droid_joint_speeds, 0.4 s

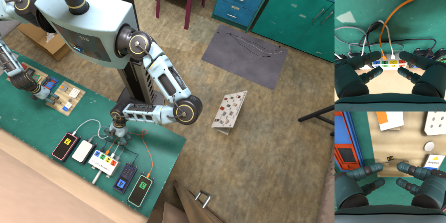R joints 73 78 -116 123 60 -58 -31, 311 -313 831, 0 0 -100, 9 100 0, 23, tips 19 -20 109, 19 19 109, -19 20 109, -19 -19 109. L joints 61 62 -106 132 19 -64 -9, 382 176 874, 48 -8 -87, 18 98 1, 30, tips 19 23 109, 19 -23 109, -19 -23 109, -19 23 109. Torso joints 775. Base. Camera 424 477 1774, -30 -13 -95, -38 93 -1

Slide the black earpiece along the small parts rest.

[-0.11, -0.17, -0.04, -0.19, -0.07, 0.15, 0.00, 0.80, 0.000, 0.000, 0.000, 0.000, 0.000, 0.000, 0.000, 0.000, 0.000, 0.000, 0.000, 0.000, 0.01, -0.51, 0.06, -0.01, 0.24, -0.16, 0.17, 0.73, 0.000, 0.000, 0.000, 0.000, 0.000, 0.000, 0.000, 0.000, 0.000, 0.000, 0.000, 0.000, 0.001, 0.000, 0.000, 0.000]
